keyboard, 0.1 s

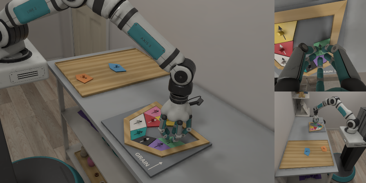R 162 588 702, 0 100 0, -45 0 -89, 25, tips 0 -21 146, 19 -6 146, 12 16 146, -12 16 146, -20 -6 146. Base. Camera 641, 3 51 86, 100 -6 0

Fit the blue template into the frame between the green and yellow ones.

> a6 r14 w13 middle 0 -1 1
